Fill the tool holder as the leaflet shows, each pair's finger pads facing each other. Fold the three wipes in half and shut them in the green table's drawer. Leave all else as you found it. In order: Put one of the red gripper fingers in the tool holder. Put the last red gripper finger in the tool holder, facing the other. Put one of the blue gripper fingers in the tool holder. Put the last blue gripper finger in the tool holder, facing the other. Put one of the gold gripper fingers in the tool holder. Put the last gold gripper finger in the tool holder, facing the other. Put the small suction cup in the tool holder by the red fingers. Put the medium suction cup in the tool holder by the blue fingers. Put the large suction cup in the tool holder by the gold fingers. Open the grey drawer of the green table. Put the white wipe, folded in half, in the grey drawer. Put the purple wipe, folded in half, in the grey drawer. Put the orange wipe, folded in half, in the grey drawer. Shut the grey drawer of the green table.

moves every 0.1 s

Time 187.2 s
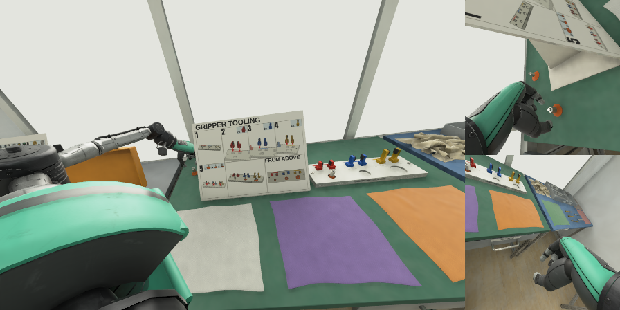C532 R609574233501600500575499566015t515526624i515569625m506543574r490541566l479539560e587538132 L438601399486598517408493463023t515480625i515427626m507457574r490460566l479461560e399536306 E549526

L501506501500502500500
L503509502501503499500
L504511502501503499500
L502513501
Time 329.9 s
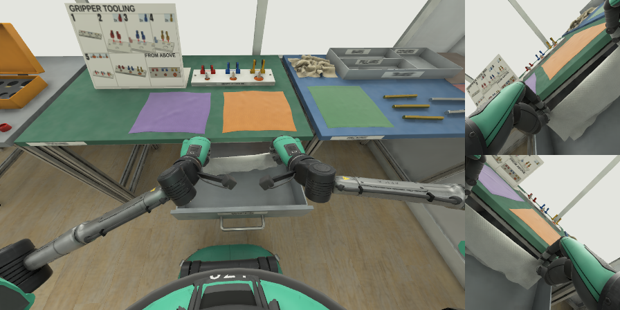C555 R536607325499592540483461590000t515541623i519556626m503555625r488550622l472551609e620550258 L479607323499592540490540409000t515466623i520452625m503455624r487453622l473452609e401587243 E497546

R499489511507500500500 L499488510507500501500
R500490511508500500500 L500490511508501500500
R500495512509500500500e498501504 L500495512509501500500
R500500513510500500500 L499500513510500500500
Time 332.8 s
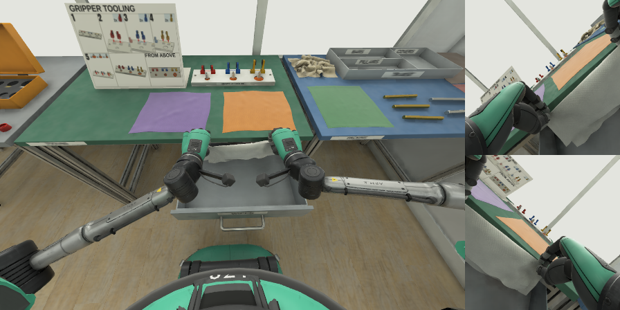C555 R535605334498581559484442580000t515542623i519556626m503556625r488550622l472551609e618554260 L479606333498581559489558419000t515466623i520452625m503455624r487453622l473452609e402588242 E497546

R501510500 L500509500e499499500
R500510499 L500509500
R500509499 L500509499
R501509499 L500509499
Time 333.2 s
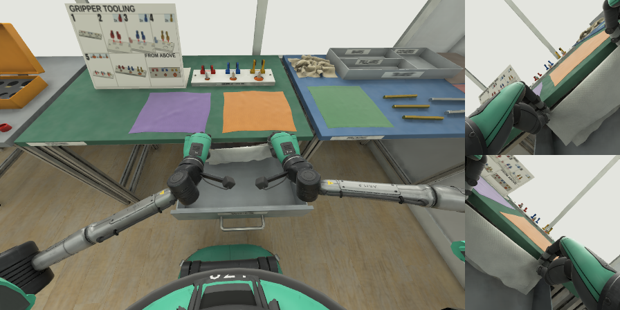C555 R535610334498581559484442580000t515542623i519557626m503556625r488550622l472551609e617555260 L479610333498581559489558419000t515466623i520452625m503455624r487453622l473452609e402588242 E497546

R500509499 L500509499
R500510499 L500510499
R500509499 L500510499
R500509499 L500509499
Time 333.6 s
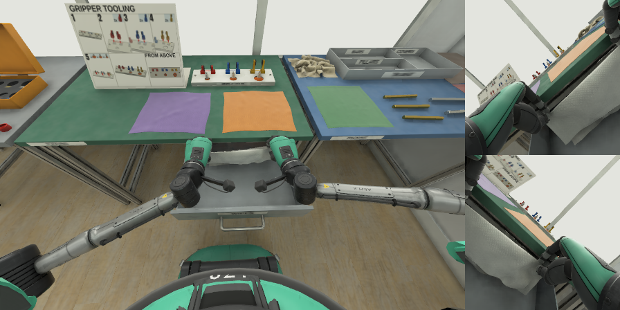C555 R535614334498581559484442580000t515542623i519557626m503556625r488550622l472551609e616557261 L479614332498581559489558419000t515466623i520452625m503455624r487453622l473452609e403589241 E497546

R501507499 L499507499
R501505499 L499505499
hold
R500501500 L500501500
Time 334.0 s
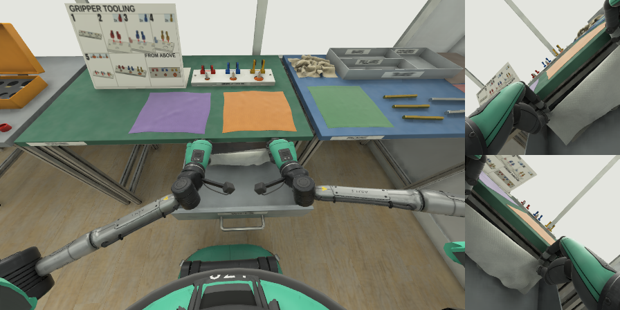C555 R535616334498581559484442580000t515542623i519557626m503556625r488550622l472551609e616558260 L479616332498581559489558419000t515466623i520452625m503455624r487453622l473452609e403589240 E497546

hold
hold
R500499500
hold
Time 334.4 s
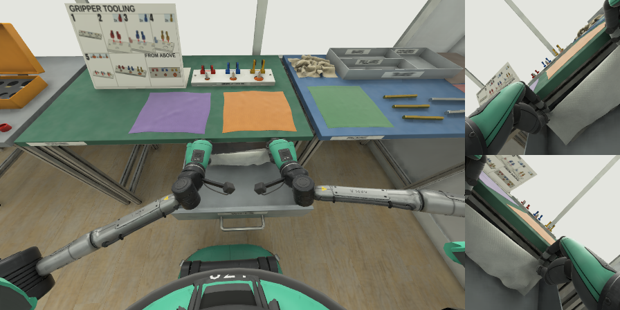C555 R535616334498581559484442580000t515542623i519557626m503556625r488550622l472551609e615558261 L479616332498581559489558419000t515466623i520452625m503455624r487453622l473452609e403590240 E497546

hold
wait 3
R500501498499500500500 L500501498499500500500
R500503496498500500500 L500503495498500500500
R501505493496500500500 L500504493497500500500
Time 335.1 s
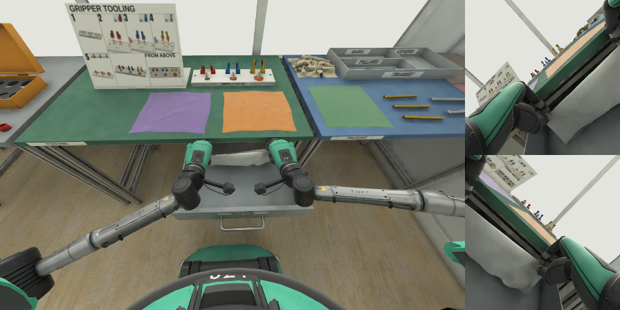C555 R535617333498582557484443581000t515542623i519557626m503556625r488550622l472551609e616558260 L479617331498582557489557419000t515466623i520452625m503455624r487453622l473452609e403590239 E497546

R501505491495500500500 L500505491495500500500
R500505489494500500500 L500505490494500500500
R500504489494500499500 L500505489493500500500
R501503489493500499500 L501504489493500500500
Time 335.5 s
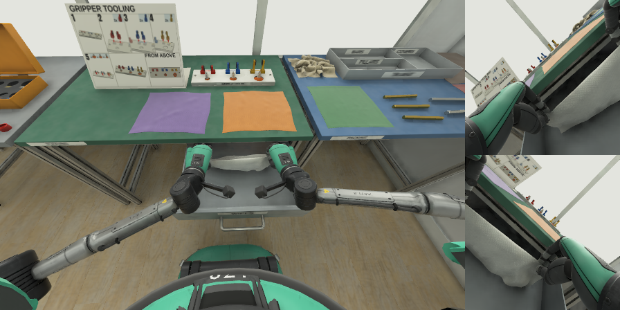C555 R535619329498586550483450585000t515541623i519556626m503556625r488550622l472551609e616558259 L479620327499586550489550414000t515466623i520452625m503455624r487453622l473452609e402589238 E497546

R501503489493500500500e503494500 L501503489493500500500
R500504490493500500500 L500503489493500500500e497497502
R500505490493500500500 L500504490493500500500
R501504490493500500500 L500505490493500500500
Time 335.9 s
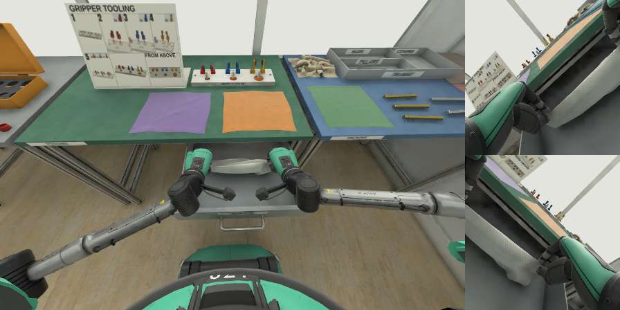C555 R535621324499591542483458589000t515541623i519556626m503556625r488550622l472551609e617556259 L479621322499591542489542410000t515466623i520452625m503455624r487453622l473452609e401589239 E497546

R501505489492500500500 L500505490492500500500
R501505490492500499500 L500505490492500500500
R501505490492500499500 L500505490493500500500
R500505490493500500500 L500506490493500500500
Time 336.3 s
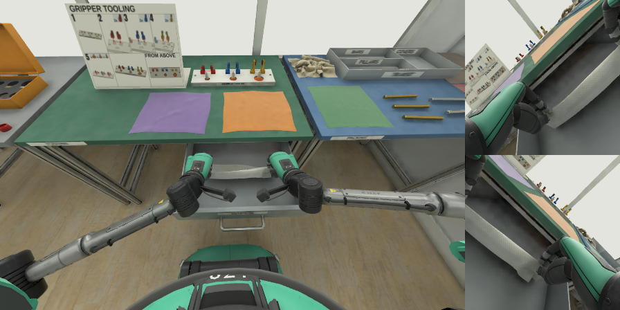C555 R536624319499595530483470594000t515541623i519556626m503555625r488550622l472551609e618555259 L480624317499595531489531405000t515466623i520452625m503455624r487453622l473452609e401589238 E497546

R500506491493500500500 L500506491493500500500
R501507491493500500500 L500506491493500500500
R501507492494500500500 L500507491493500500500
R500507491494500499500 L500507492493500500500
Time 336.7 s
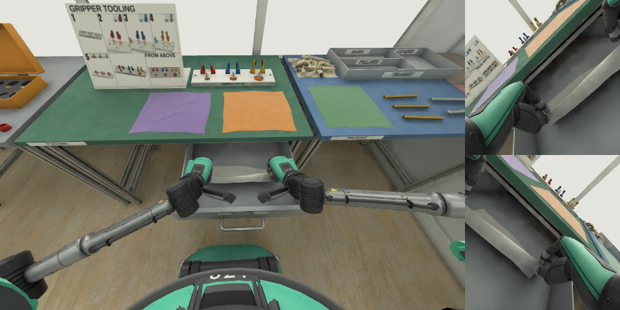C555 R536627315499598521483479596000t515541623i519556626m503555625r488550622l472551609e618554258 L480627313499598521489521403000t515466623i520452625m503455624r487453622l473452609e401589238 E497546

R500508491493500499500 L500507492494500500500
R500507491493500500500 L500507492494500499500
R501507492494500500500 L500508491494500499500
R501508492495500500500 L500508491494500500500
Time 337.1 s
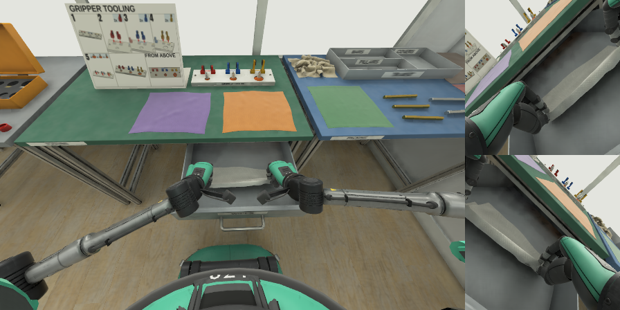C555 R536631311499599512483488598000t515541623i519556626m503555625r488550622l472551609e618555258 L480631309500599512489512401000t515466623i520452625m503455624r487453622l473452609e401589238 E497546

R501509492495500500500 L500509491495500500500
R500509492496500500500 L500509492496500500500
R500509492496500499500 L500509492496500500500
R501509492496500499500 L500509492496500500500e499499501
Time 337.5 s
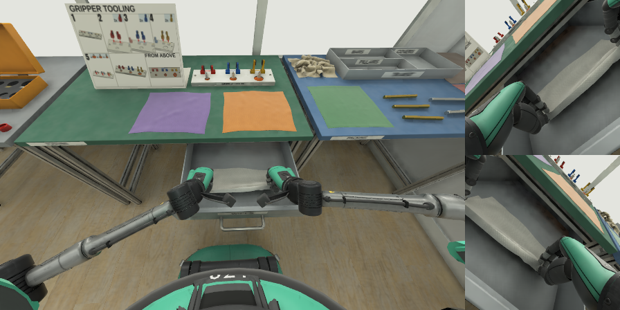C555 R536635307500600505483495598000t515541623i519556626m503555625r488550622l472551609e618556259 L480635305500600505489505401000t515466623i520452625m503455624r487453622l473452609e402590237 E497546

R501508492496500500500 L500509492496500500500
R500507493497500500500 L500507494497500500500
R500505495498500500500 L500505495498500500500
hold
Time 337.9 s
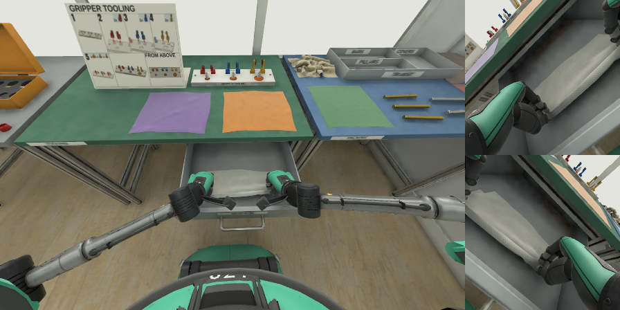C555 R536638304500600501482499598000t515541623i519556625m503555625r488550622l472551609e617556258 L480638302500600501489501401000t515466623i520452625m503455624r487453622l473452609e401589236 E497546

hold
R501500500
hold
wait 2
R500499498499500500500 L500500499499500500500
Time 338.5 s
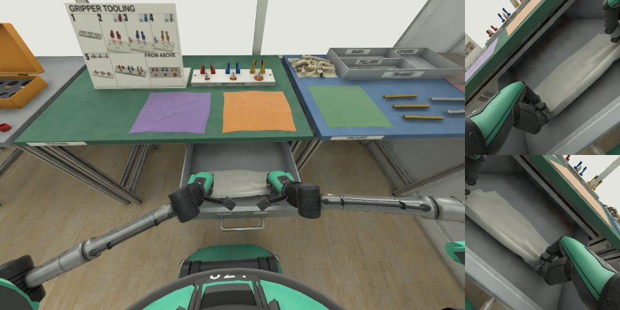C555 R536638304500600500482499598000t515541623i519556625m503555625r488550622l472551609e617556258 L480638302500600500490500401000t515466623i520452625m503455624r487453622l473452609e401589236 E497546

R500499497498500500500 L500500497498500500500
R500500495497500500500 L500500494497500500500
R500500493497500499500 L500499493497500500500
R501500492497500499500 L500499493497500500500
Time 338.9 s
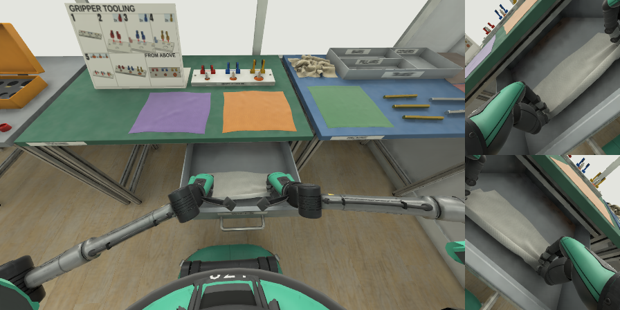C555 R536638302500600497482503598000t515541623i519556625m503555625r488550622l472551609e618556258 L480638300500600497490497401000t515466623i520452625m503455624r487453622l473452609e401589236 E497546

R501500493496500500500 L500500492496500500500
R500500493496500500500e501496502 L500500492496500500500
R500499493496500500500 L500500493497500500500
R500499495 L499500494497500500500
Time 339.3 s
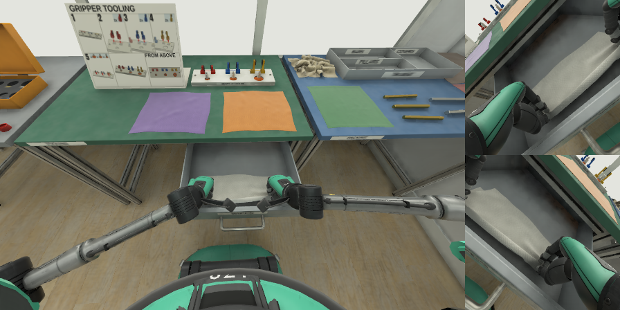C555 R536638298500600491482509598000t515541623i519556625m503555625r488550622l472551609e618555258 L480638296500600492490492401000t515466623i520452625m503455624r487453622l473452609e401589236 E497546

R500500496498500500500 L500500496
R500500497 L500500498499501500500
hold
hold
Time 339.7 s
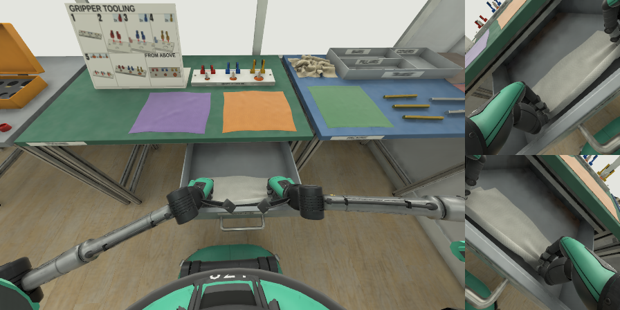C555 R536638297500599490482510598000t515541623i519556625m503555625r488550622l472551609e618555258 L480638295500599490489490401000t515466623i520452625m503455624r487453622l473452609e401589236 E497546

hold
Rt503521491i501486495m501494498r500501500l500502500 Lt503478492i499513494m501504498r500498500l499498501
Rt501507497i502496498m501501499r499508500l499508500 L500499500t501489497i501498500m501494500r500492500l498492501
R500499501t500491500i502507499m501509500r500517501l499515500 Lt500503501i500486501m500485501r499482500l499483501
Rt499485501i501511499m500512500r500513500l500515500 Lt499509501i500483501m500483500r500485500l500481500
Rt499483502i500512500m500511501r501510500 Lt499513502i499481500m501484500r501491499l501487499
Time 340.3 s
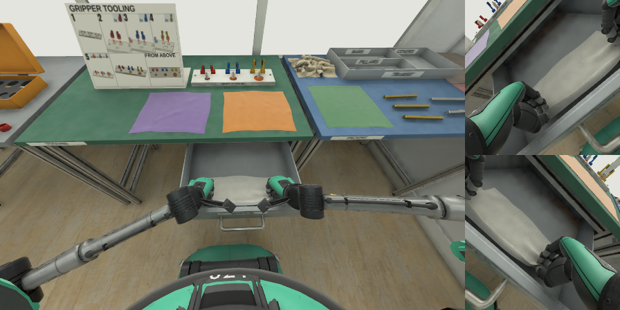C555 R537638297500599490482510598006t516539622i521559625m504560625r487561622l471562610e618555258 L480638295500599490489490401004t515464623i521445626m504445625r487442622l471440610e401589236 E497546

Rt500490502i500507501m500505501l501505500 Lt500508501i500491499m501490500r501493500l501494499
Rt500497501i500502501m500501500r500503500
Ri500499500 Li500501500m500499500l501499500
Rl500501500 Lr500499500
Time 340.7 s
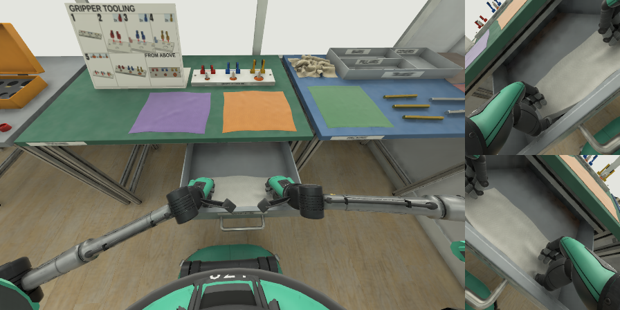C555 R536638297500599490482510598027t515526625i521568625m504567625r488568622l472569609e618555258 L480638295500599490489490401027t515474624i521432625m504432625r488432622l472430609e401589236 E497546

L500500501
R500499501 L500499501
L500499501t500499500
R500499501 L500499501
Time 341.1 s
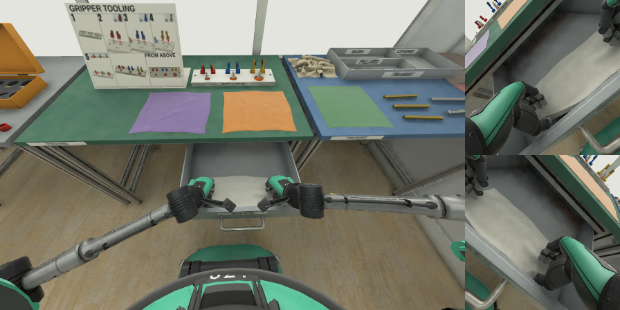C555 R536638297500599490482510598026t515526625i521567625m504567625r488568622l472570609e618555258 L480638296500599490489490401027t515474624i521432626m504433625r488432622l473430609e401589236 E497546

R500499501 L500499501
L500499501
R500500501 L500499501
R500500501
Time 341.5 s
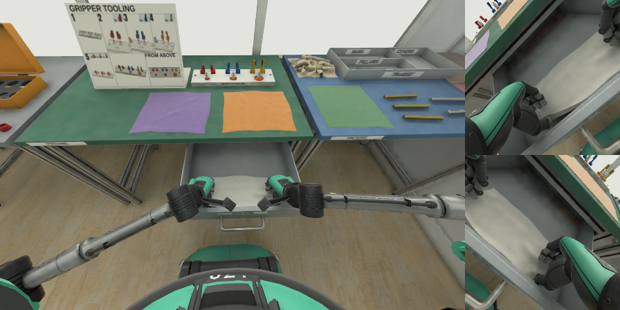C555 R536638298500599490482510598026t515526625i521567625m504567625r488568622l472570609e618554258 L480637296500599490489490401026t515474624i521432626m504433625r488432622l473430609e401589236 E497546

hold
hold
R500496500 L500497501
R500493500 L500493501
R500490501 L500489501
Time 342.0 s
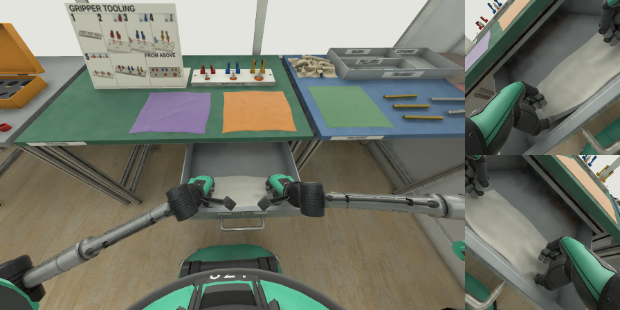C555 R536636298500599490482510598026t515526625i521567625m504567625r488568622l472570609e618554258 L480636296500599490489490401026t515474624i521432626m504433625r488432622l473430609e401589236 E497546

R500488502 L500488501
R500486501 L500487501
R500486501 L500486501
R500486502 L499486502
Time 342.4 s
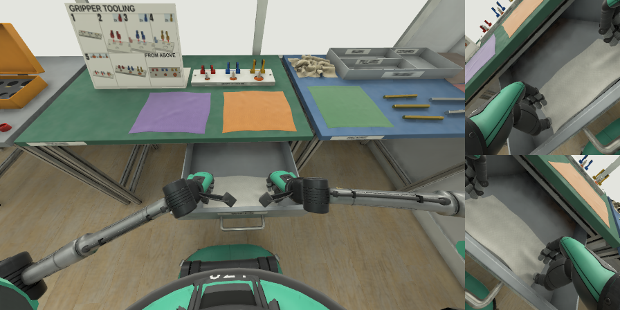C555 R536631298500599490482510598026t515526625i521567625m504567625r488568622l472570609e619552258 L480631297500599490489490401026t515473624i521432626m504433625r488432622l473430609e401589238 E497546

R500486504501500500500 L500486503
R500487505 L500487504501500500500
R500487505501500500500 L500487505502500500500
R500487505501500500500 L500487505
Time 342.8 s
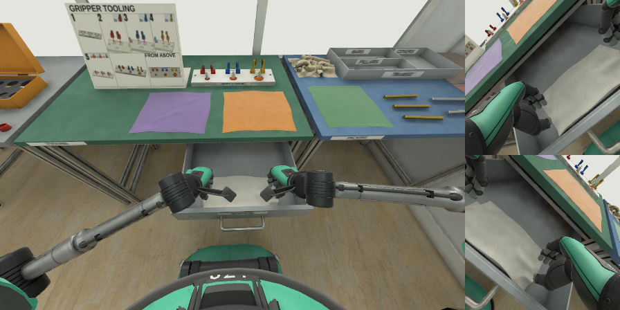C555 R536626300500600491482509598026t515526625i521567625m504567625r488568622l472570609e620550257 L480626298500600491489491401026t515473624i521432626m504433625r488432622l473430609e401588240 E497546

R500487505502500500500 L500487505501500500500
R500490504 L500490505
R500493503 L500493503501500500500
R500496502 L500496501
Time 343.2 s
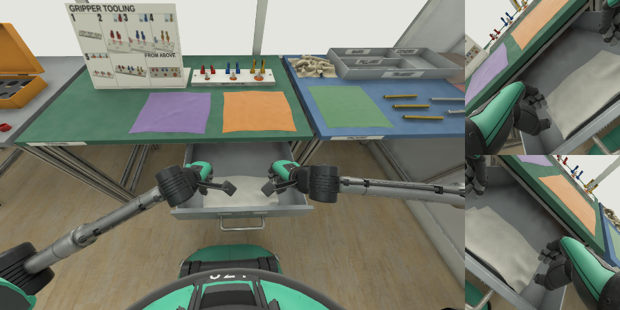C555 R536621302500600493482507598026t515526625i521567625m504567625r488568622l472570609e621548257 L480621300500600493489493401026t515473624i521432626m504433625r488432622l473430609e402588241 E497546

hold
hold
hold
R499502502 L500502503e499498504
R497505504 L501505505
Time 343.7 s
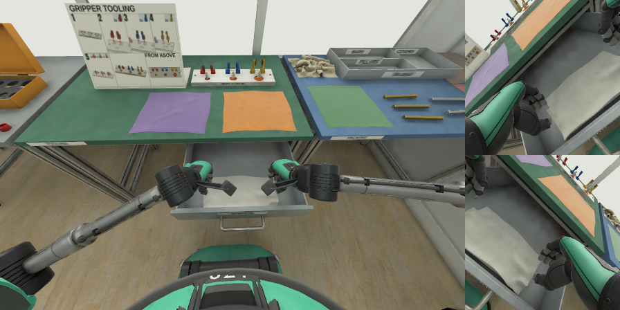C555 R536620303500600493482507598026t515526625i521567625m504567625r488568622l472570609e620549257 L480620301500600493489493401026t515473624i521432626m504433625r488432622l473430609e402588242 E497546

R496509507499499500500 L502509508499501500500
R496511509498498500500 L502511510498502500500
R495512509498498500500e494502511 L502512510498502500500
R495512509499498501500 L501512510499502500500
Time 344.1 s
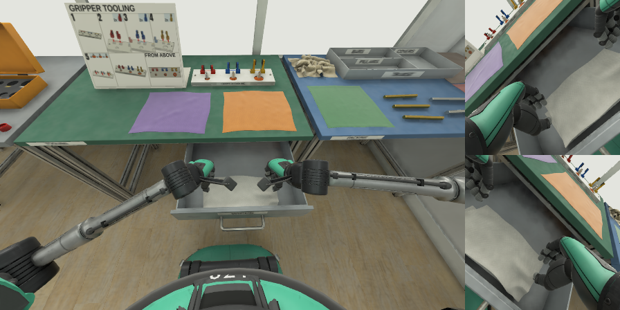C555 R535624306501600491481509598026t515526625i521567625m504567625r488568622l472570609e618550261 L481624304500600491487491401026t515473624i521432626m504433625r488432622l473430609e403588244 E497546

R495512509499498500500 L501512510499502499500
R495512508499498500500 L502512510499502499500
R495512509499498500500 L502512511499502500500
R496513509499498500500 L502512510499502500500
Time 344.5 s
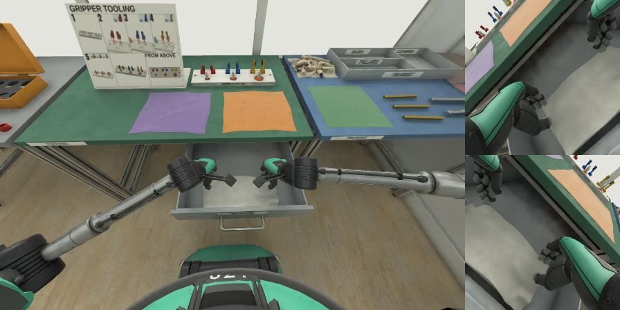C555 R533630309501599489478511597026t515526625i521567625m504567625r488568622l472570609e615553265 L481630309500599489484489402026t515473624i521432626m504433625r488432622l473430609e405589245 E497546

R497514507 L501513508
R499514504 L500514505
R499511502 L500512503
R500508502500500500500 L500509502
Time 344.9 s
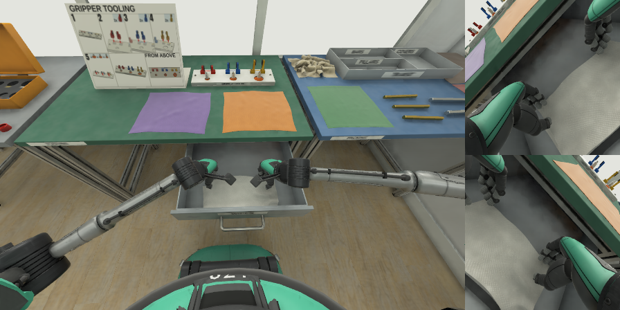C555 R531636312501599488476512596026t515526625i521567625m504567625r488568622l472570609e613556267 L482636312500599488483488402026t515473624i521432626m504433625r488432622l473430609e406590246 E497546

R500505501 L500505501
hold
hold
L500499500
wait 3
L500499501
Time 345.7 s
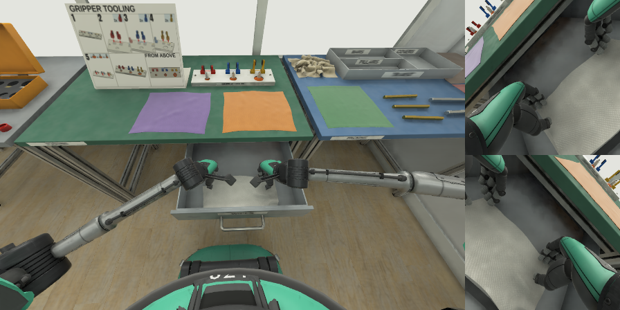C555 R531638313501599488476512596026t515526625i521567625m504567625r488568622l472570609e613556267 L482637312500599488483488402026t515473624i521432626m504433625r488432622l473430609e406590246 E497546

hold
hold
hold
R500500500 L500501500
R500501500 L500502500
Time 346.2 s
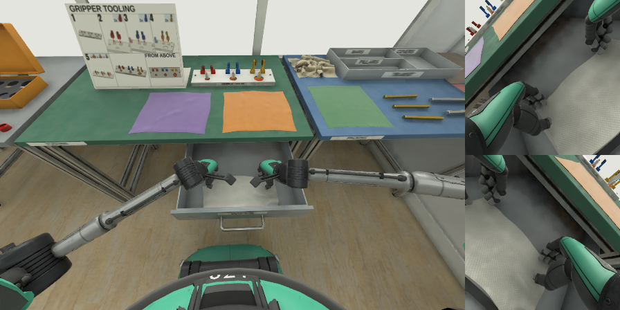C555 R531638313501599488476512596026t515526625i521567625m504567625r488568622l472570609e613556267 L482638313500599488483488402026t515473624i521432626m504433625r488432622l473430609e406590246 E497546

R499502500 L500502499
hold
L500500500
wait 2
R500500500 L500501500
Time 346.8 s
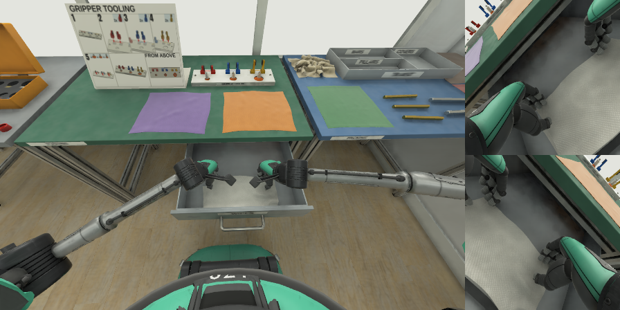C555 R531638313501599488476512596026t515526625i521567625m504567625r488568622l472570609e612556267 L482638313500599488483488402026t515473624i521432626m504433625r488432622l473430609e407590246 E497546

R500501500 L500502500
hold
R500501500
hold
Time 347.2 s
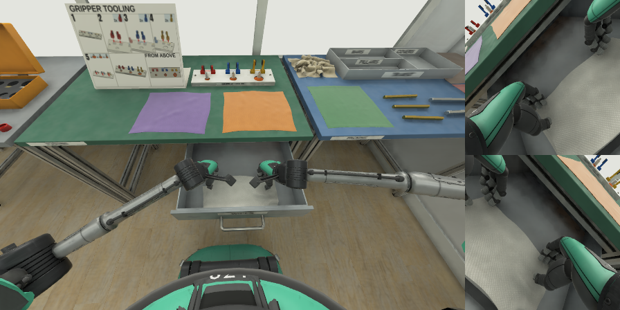C555 R531639313501599488476512596026t515526625i521567625m504567625r488568622l472570609e612557267 L482639313500599488483488402026t515473624i521432626m504433625r488432622l473430609e407590245 E497546

hold
R500501500 L500501500
L500502500
R501501499
hold
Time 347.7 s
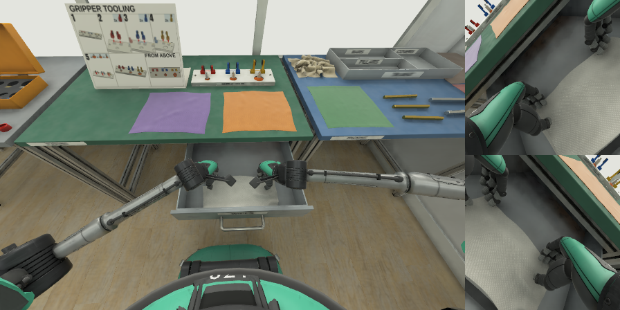C555 R531639313501599488476512596026t515526625i521567625m504567625r488568622l472570609e612557267 L482639313500599488483488402026t515473624i521432626m504433625r488432622l473430609e407590245 E497546

R500500500
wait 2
R500501500 L500501500
R500502500 L500502499
hold
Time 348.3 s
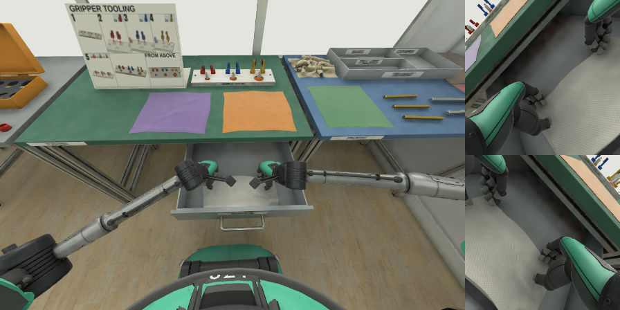C555 R531640313501599488476512596026t515526625i521567625m504567625r488568622l472570609e612557267 L482640313500599488483488402026t515473624i521432626m504433625r488432622l473430609e407590245 E497546

L500500500
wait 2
R500501500 L500501500
R500502500 L500502500
hold
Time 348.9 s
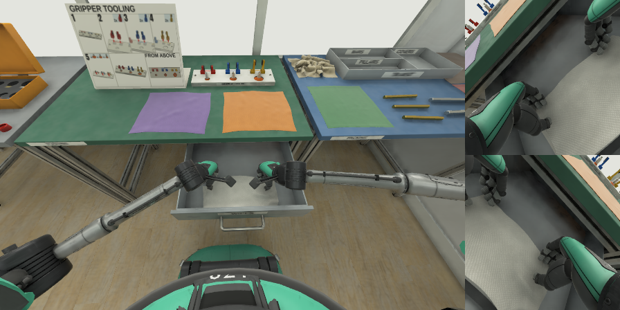C555 R531640313501599488476512596026t515526625i521567625m504567625r488568622l472570609e612557267 L482640313500599488483488402026t515473624i521432626m504433625r488432622l473430609e407591245 E497546

hold
hold
R500501499 L500501500
R500502499 L500502500
hold
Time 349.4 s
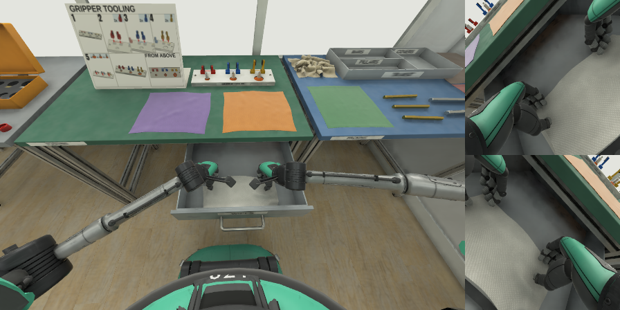C555 R531641313501599488476512596026t515526625i521567625m504567625r488568622l472570609e612558267 L482641313500599488483488402026t515473624i521432626m504433625r488432622l473430609e407591245 E497546

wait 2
L500501500
Ri500501501 L500503500
hold
Rm500501501
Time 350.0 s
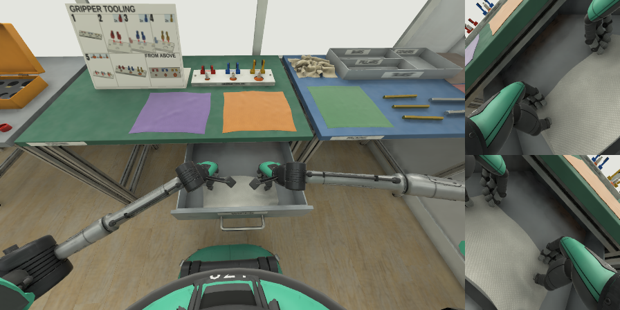C555 R531641313501599488476512596026t515526625i521567626m504567625r488568622l472570609e612558267 L482641313501599488483489402026t515473624i521433625m504433625r488432622l473430609e407591245 E497546

hold
L500502499499500500500
Ri501501500
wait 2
L499501498m500500501
R500502498
R500502497 L499502497i500499500
R500502496 L499502496i500499500
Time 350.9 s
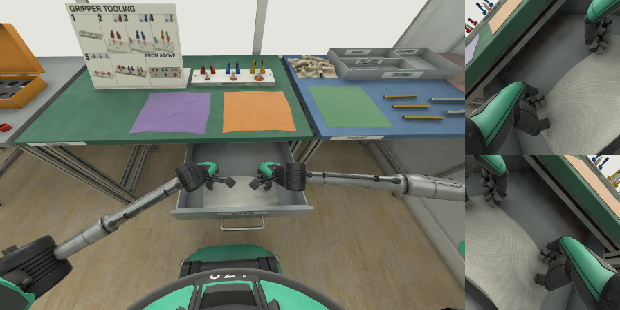C555 R531641312501599488476512596026t515526625i521567625m504567625r488568622l472570609e612558267 L482641312501599488483489402026t515473624i521433625m504433625r488432622l473430609e407591245 E497546

R500502496m500501500 L499502495
R500502496 L499502495m499499500
R500502496 L499502495
R500502496i499502500 L499502495
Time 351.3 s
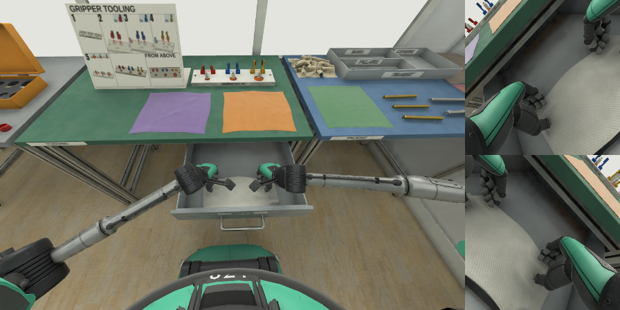C555 R531641311501599488476511596026t515526625i521567625m504568625r488568622l472570609e612558267 L482641311501599488483489402026t515473624i521432625m504433625r488432622l473430609e406591244 E497546

R499502496 L499502495m500499500
R499502496 L498502496
R500502496 L499502496
R500502497i500500501m500499500 L499501497
